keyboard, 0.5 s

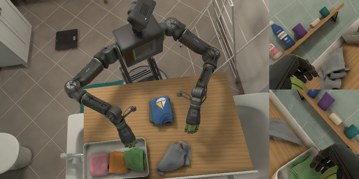R -148 1228 190, 6 99 -11, 47 -13 -87, 31, tips 15 24 124, 21 69 125, 4 70 125, -13 70 122, -27 71 109. L 176 1271 260, -11 90 -42, 23 43 87, 40, tips 15 -19 124, 21 -74 125, 4 -75 125, -12 -75 121, -28 -77 109. Base. Camera 2248, -10 92 38, 99 11 0

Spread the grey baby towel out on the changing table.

R> a1 r5 w58 k3 q10 l2 L> a80 f29 s40 k1 e5
